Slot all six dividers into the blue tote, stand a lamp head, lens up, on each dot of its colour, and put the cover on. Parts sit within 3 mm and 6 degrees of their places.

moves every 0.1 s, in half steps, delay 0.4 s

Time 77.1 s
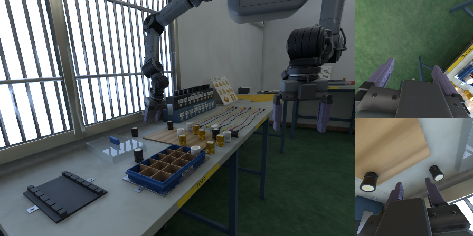C513 R463563504469592523418487445054e470438536 L579543376500600500403500526094e639488444

R602502506483540496500
R602502506485540495500
R604502505484540493500
R604502505486540493500
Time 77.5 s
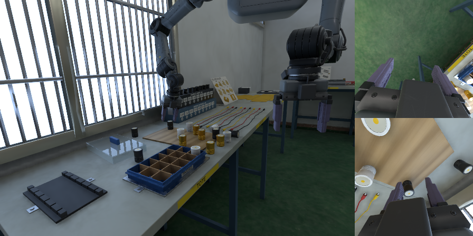C513 R486563506478596518405483474054e478441546 L579543376500600500403500526094e639488444

R604502505488540492500
R604502505488540492500
R602502506490542491500
R601502504490540491500e538514513
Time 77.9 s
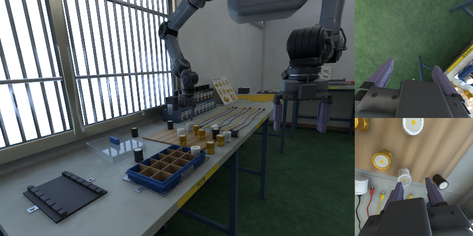C513 R509564508487598512401486507054e488443555 L579543376500600500403500526094e639488444

R597502504491538493500e508518494
R571500503493528494500e495516487
R545500503496518495500e494510490
R520500501e495506493
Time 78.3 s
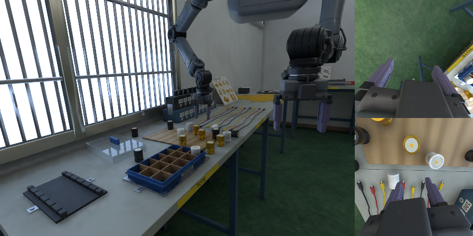C513 R532564509497600507408494539054e501446562 L579543376500600500403500526094e639488444

Re497502497
R500500500
hold
R500502500
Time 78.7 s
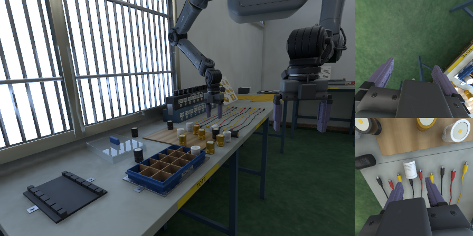C513 R546564510501600503417500556054e502450560 L579543376500600500403500526094e639488444

R498510496500502500500
R499522492
R498540490498502501500
R497552488
R498550490
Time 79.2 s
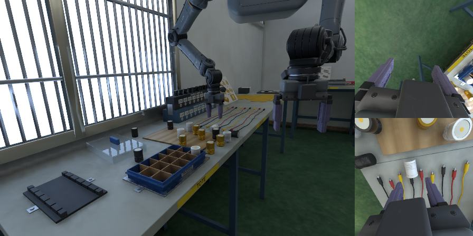C513 R546564510501600503417500556054e502450560 L579543376500600500403500526094e639488444

R500540496499500498460
R500526500499500498460
R500514500500500500460
R500506500
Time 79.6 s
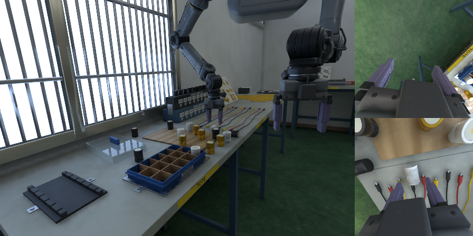C513 R546573508501600502418500557054e506455558 L579543376500600500403500526094e639488444

R500502500
R500500500500500500460
hold
hold
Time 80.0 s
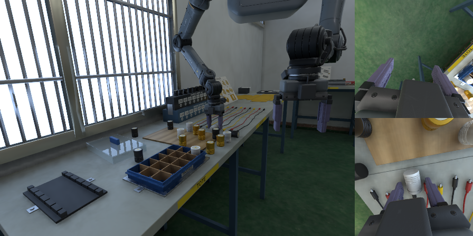C513 R546579507502600502418500557054e508459557 L579543376500600500403500526094e639488444

hold
hold
hold
hold
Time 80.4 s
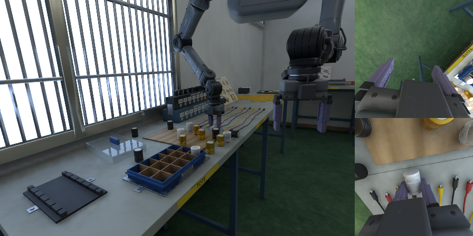C513 R546579507501600502418500557034e508459557 L579543376500600500403500526094e639488444

R500484500
R498464501
R493438499
R485420489e459458510
R457438470
R430468451
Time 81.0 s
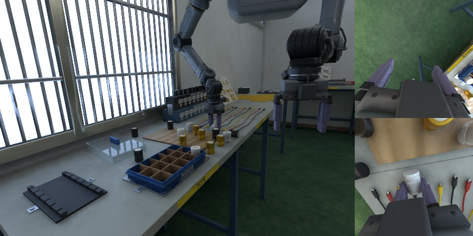C513 R546577507502600502418500557034e508458557 L579543376500600500403500526094e639488444

R417488441
R413498441
R412500443
R414500442
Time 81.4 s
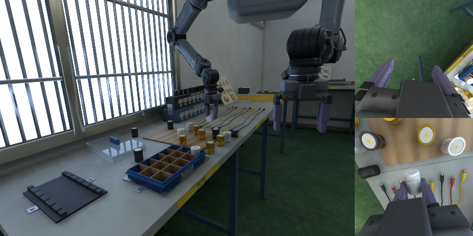C513 R539563503501600501418500557034e500450559 L579543376500600500403500526094e639488444

R414500442502500499500
R414500442e472532449
R414500442
R413500441
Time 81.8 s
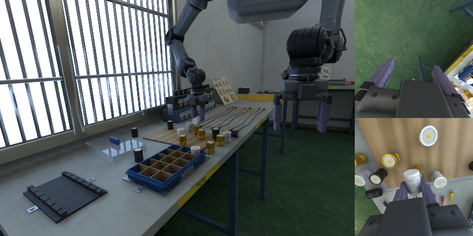C513 R520562489501600501418500557034e497453555 L579543376500600500403500526094e639488444

R415500440
R416502442
R428516452
R445532462
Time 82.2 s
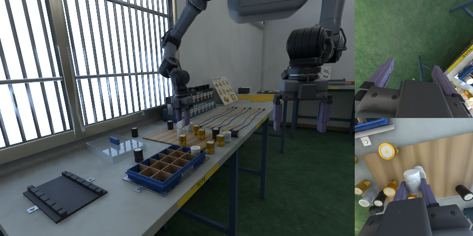C513 R501562476502600502418500558034e492460545 L579543376500600500403500526094e639488444

R469544478
R488550492
R498550501
R501546502500500500520
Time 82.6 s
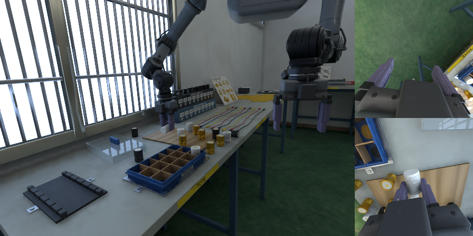C513 R484565464502600502418500557034e487465532 L579543376500600500403500526094e639488444

R500532500
R500518500
R502508499
hold
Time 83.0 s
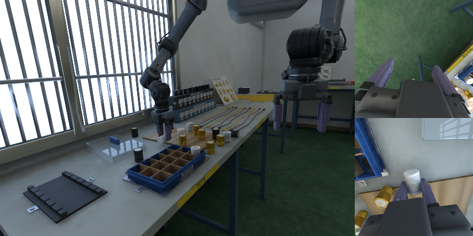C513 R481576462502600502418500557034e488469526 L579543376500600500403500526094e639488444

R500500500
hold
hold
hold
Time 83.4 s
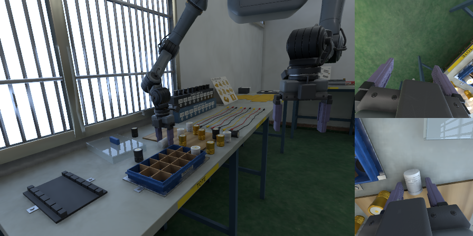C513 R481579462502600502418500557054e489471525 L579543376500600500403500526094e639488444

R500500500495500504500
R500500500490500508500
R502502504485500511500
R501502502480500515500
R502500504475500519500
R503500503473500520500
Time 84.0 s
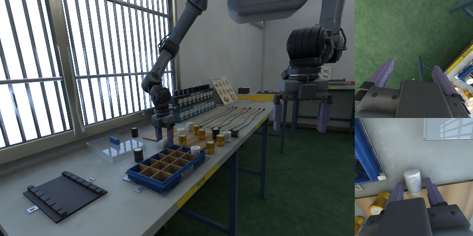C513 R481579461501600501418500558054e489470526 L579543376500600500403500526094e639488444

R502500504473500520500
R502498504472500520500
R502496504472500520500
R502498506473500520500
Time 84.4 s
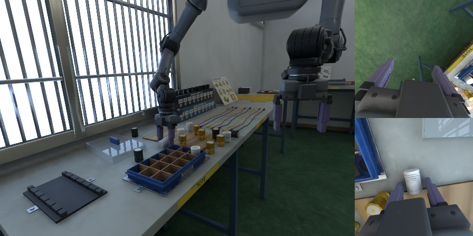C513 R481580462490599486418500558054e491466535 L579543376500600500403500526094e639488444

R502498504476502516500
R502500506482502514460
R502502504490500508460
R503506503496500502460
